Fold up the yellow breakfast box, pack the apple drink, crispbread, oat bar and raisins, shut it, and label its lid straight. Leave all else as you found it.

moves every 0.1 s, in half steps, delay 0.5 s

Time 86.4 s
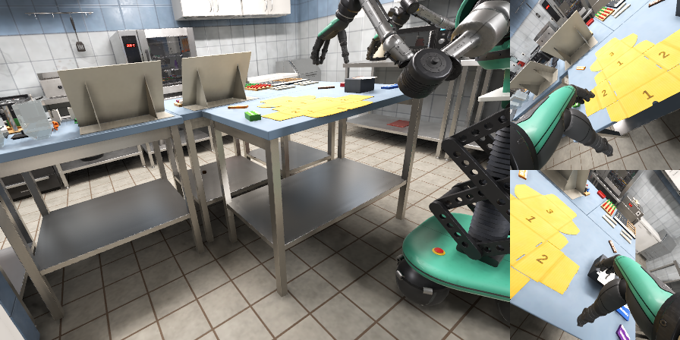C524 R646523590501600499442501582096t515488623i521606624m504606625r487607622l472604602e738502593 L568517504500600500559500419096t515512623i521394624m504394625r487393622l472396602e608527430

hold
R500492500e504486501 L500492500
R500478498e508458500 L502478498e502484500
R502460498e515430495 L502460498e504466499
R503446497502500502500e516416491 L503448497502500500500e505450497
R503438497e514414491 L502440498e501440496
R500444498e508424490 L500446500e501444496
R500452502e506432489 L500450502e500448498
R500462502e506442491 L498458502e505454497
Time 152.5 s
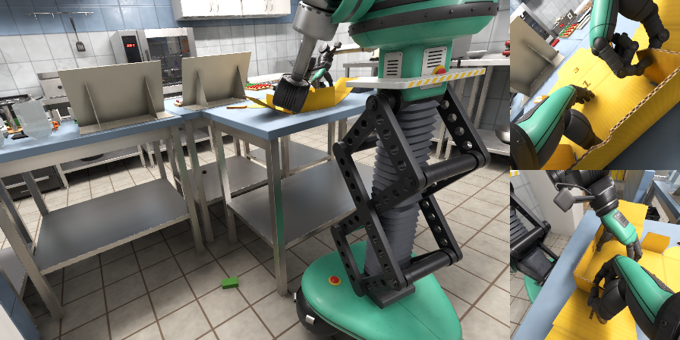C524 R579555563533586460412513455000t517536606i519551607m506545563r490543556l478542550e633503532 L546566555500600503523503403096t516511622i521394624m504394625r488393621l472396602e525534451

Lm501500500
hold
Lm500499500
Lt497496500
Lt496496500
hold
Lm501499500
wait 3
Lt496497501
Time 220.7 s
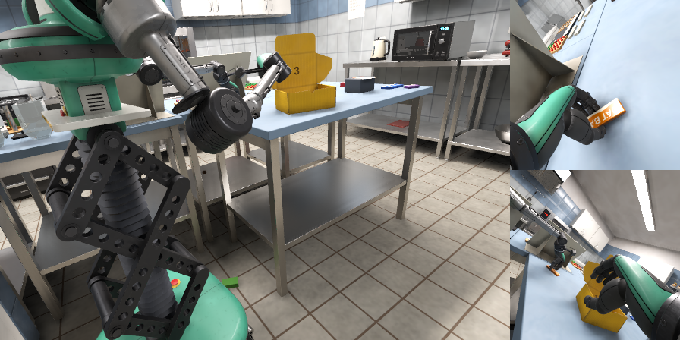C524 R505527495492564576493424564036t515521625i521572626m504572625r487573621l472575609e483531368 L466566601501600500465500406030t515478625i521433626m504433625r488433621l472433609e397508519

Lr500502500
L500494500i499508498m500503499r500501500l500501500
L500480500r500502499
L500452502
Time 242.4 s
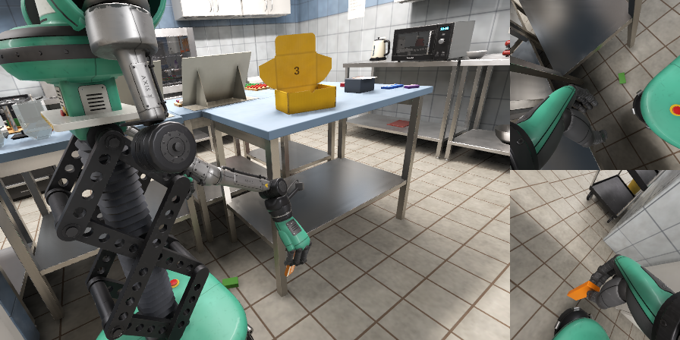C524 R515645406483597518566524429007t514533625i521555626m504555626r488549622l472551610e454541369 L394649521460587472429451450053t515487625i521420625m504420625r487419622l472417609e347535486

B473508580
B473507576
B476507570
B479506561
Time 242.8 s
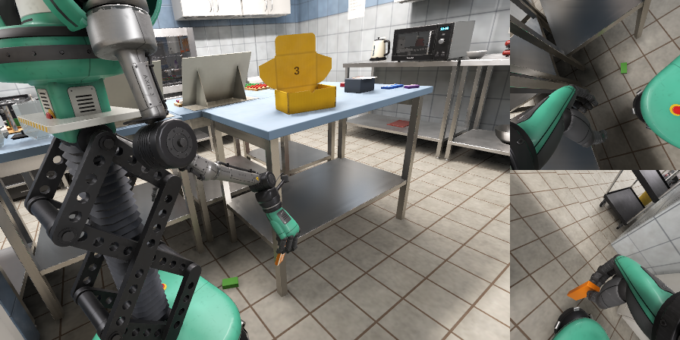C524 R507644421480597514578524442007t514533625i521555626m504555626r488549622l472551610e454541374 L367650514466587465438451438053t515487625i521420625m504420625r487419622l472417609e326535470

B483505550
B487504536
B493502521
B499501510
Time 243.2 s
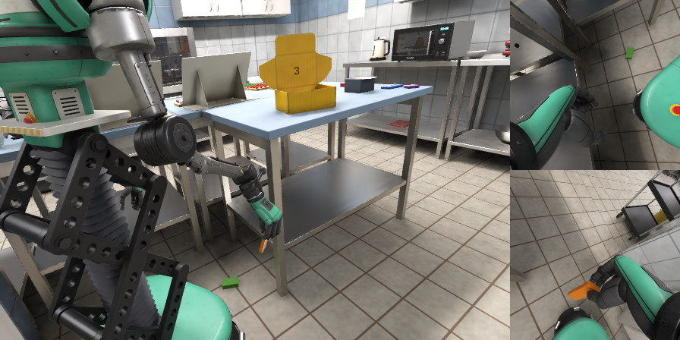C524 R494644438478597510588524460007t514533625i521555626m504555626r488549622l472551610e452541381 L337649498474587459453452426053t515487625i521420625m504420625r487419622l472417609e307535448

B503498512
B507495523
B512491538
B517489550
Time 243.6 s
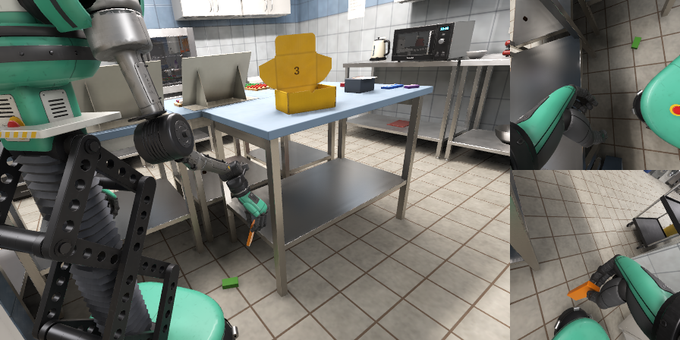C524 R484644446477597507593524472007t514533625i521555626m504555626r488549622l472551610e450541384 L321649486480588456463452421053t515487625i521420625m504420625r487419622l472417609e299535434

Rt501515495i499491496m501493496 B520487562
B522486570
B524485577
B526484581
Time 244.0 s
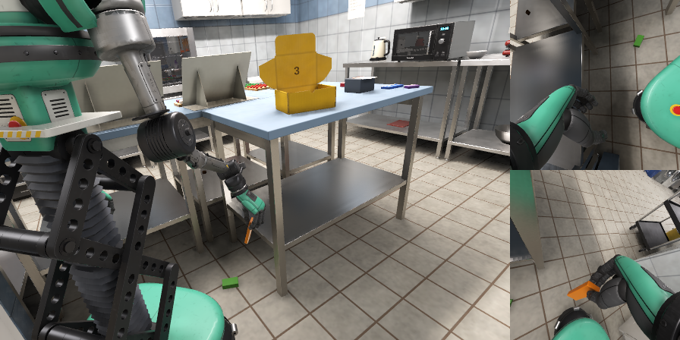C524 R483644452477597506594524476007t514533625i521555626m504555626r488549622l472551610e453541390 L319649484482587455467452419053t515487625i521420625m504420625r487419622l472417609e300535431

B527483583
B526484581
B525485577
B522486570
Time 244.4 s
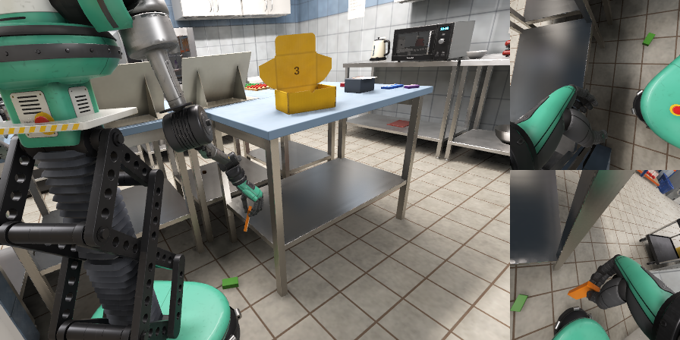C524 R480644476476597502597524493007t514532625i521554625m505555625r488549622l472551610e461541411 L312649478490587452482451415053t515487625i521420625m504420625r487419622l472417609e303535423

B520487562
B516489551
B512492539
B507495525
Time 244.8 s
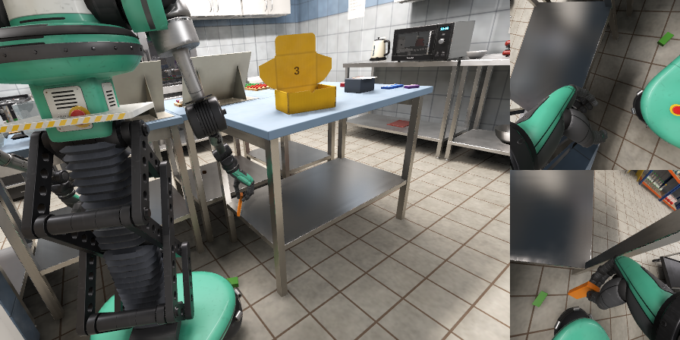C524 R469644505476597496596524515007t514532625i521554625m505554625r488549622l472551610e466541437 L305649469501587451502451413053t515487625i521420625m504420625r487419622l472417609e308535413

hold
hold
hold
hold
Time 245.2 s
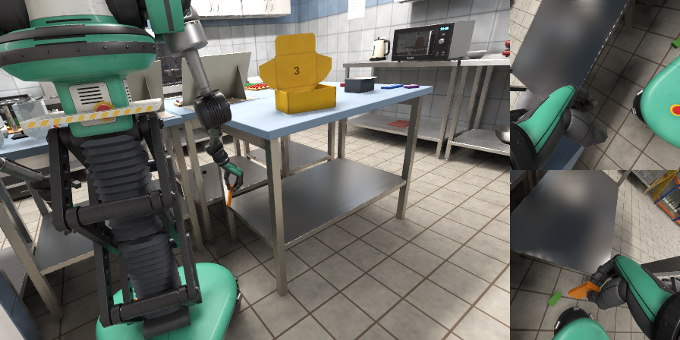C524 R457644524477597492592524530007t514532625i521554625m505554625r488549622l472551610e465541455 L301649462509587452516451414053t515487625i521420625m504420625r487419622l472417609e313535407

hold
hold
R500502500 L500502500
R500506498e500508500 L500508498e500508500
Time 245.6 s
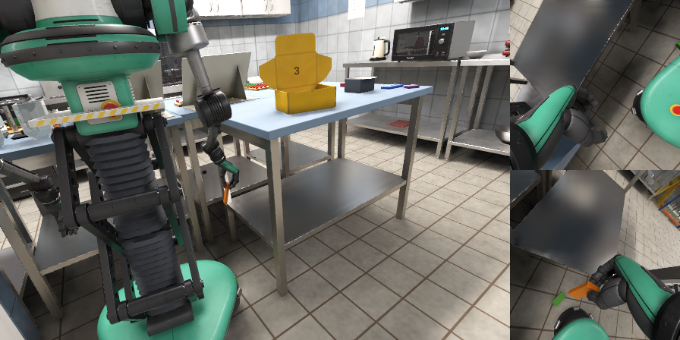C524 R454644527477597492591524533007t514532625i521554625m505554625r488549622l472551610e465541457 L300649460510587453518452414053t515487625i521420625m504420625r487419622l472417609e314535406

R500516498e500516498 L500516498e500518498
R500526498e502528498 L500526498e501528496
R500532500e502536498 L500532500e499536496
R500540500e502542498 L500540498e498542498
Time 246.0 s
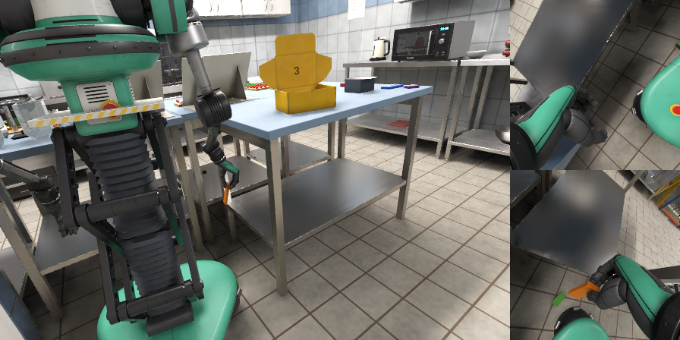C524 R454644527477597492591524533007t514532625i521554625m505554625r488549622l472551610e465541457 L300649460510587453518451415053t515487625i521420625m504420625r487419622l472417609e314535407

R500548498e500546502 L500548498e500546502
R500554498e496546507 L500556498498500500500e502548509
R500552498498500500500t502516495i499492497m500494498e497546505 L500552500e502548509
R500546500e500546502 L500546500e498546500
